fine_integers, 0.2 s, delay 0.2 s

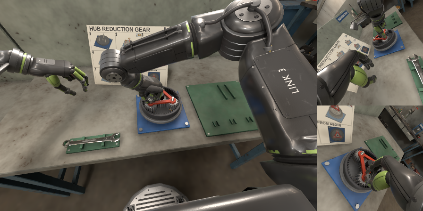R 449 -32 107, -1 0 -100, 39 -92 -1, 10, tips 15 34 124, 24 60 125, 6 58 124, -10 42 56, -22 42 51. L 478 223 170, 6 -17 -98, -34 93 -18, 26, tips 15 -26 124, 23 -67 126, 6 -67 125, -10 -40 66, -21 -39 59. Base. Head -9 50. Camera 97 -10 489, 63 -10 -77, -16 -99 0
44853,-3250,10717,-30732,-6234,119,991,1452,3398,12381,2389,5984,12480,631,5793,12410,-1004,4207,5600,-2186,4156,5076,47827,22334,17026,-5368,30556,-2735,2554,1504,-2650,12432,2335,-6702,12564,612,-6707,12512,-992,-4013,6571,-2093,-3859,5934,0,0,0,-1569,8742

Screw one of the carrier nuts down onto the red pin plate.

44967,-3277,10743,-31283,3548,154,0,1558,3503,12380,2392,5896,12485,627,5662,12335,-1004,4307,5600,-2146,4158,5063,47874,22330,17008,-5367,30561,-2717,2569,1497,-2655,12436,2331,-6696,12566,611,-6792,12544,-999,-3987,6508,-2057,-3864,5939,-1,-4,-1,-1565,8740
